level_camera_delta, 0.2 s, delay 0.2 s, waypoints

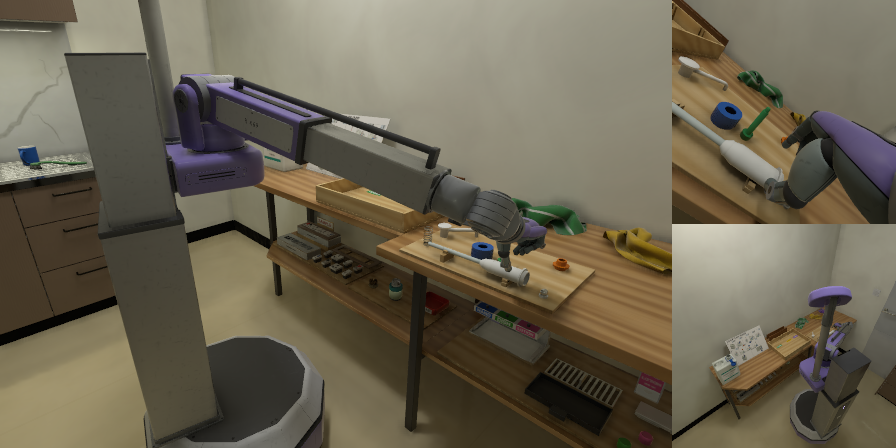R 382 392 760, 25 94 23, 70 -34 63, 28, tips 15 15 122, 15 80 123, 6 36 87, -8 32 78, -18 32 71. Base. Camera 1254, -1 37 93, 100 2 0

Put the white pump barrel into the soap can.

R502507490500501500501t500500500i500500500m500500500r500500500l501500500 B500500500
